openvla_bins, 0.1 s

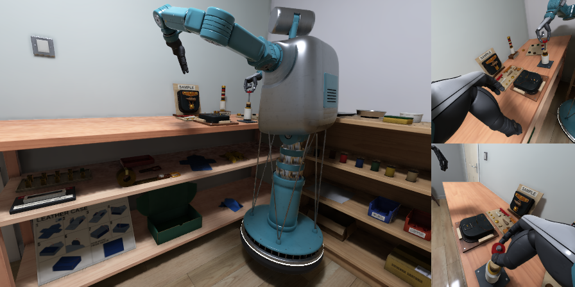R 224 -354 1311, -16 95 -26, -94 -7 33, 14, tips 15 25 124, 15 64 125, 6 45 63. L -140 -347 918, 29 91 28, 13 25 -96, 81, tips 15 1 124, 21 -95 126, 5 -95 125. Base. Camera 996, 5 -97 -24

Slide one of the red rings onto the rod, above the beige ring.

128 131 129 129 127 130 1 128 128 128 128 128 128 128 128 128 128 128 128 128 128 128 214 128 128 128 128 128 128 128 128 128 128 128 128
